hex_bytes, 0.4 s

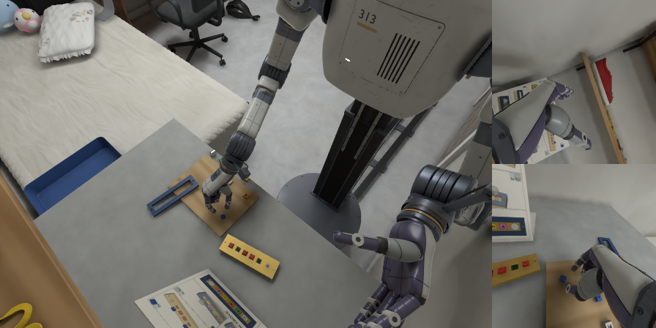R -109 817 346, 12 91 -40, -96 0 -29, 15, tips 15 26 124, 15 69 126, 6 43 74, -10 40 66, -21 39 60. L 127 385 55, -97 -14 -18, -14 -26 95, 96, tips 15 12 123, 21 -106 124, 4 -106 125, -13 -107 122, -28 -104 102. Base. Camera 1642, -3 85 53, 100 3 0

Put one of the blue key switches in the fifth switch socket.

8487F49117F2804827D75800800800800800800800800800800800800800800800800800800800800800000800800800800800800800800800800800800800800800800800800
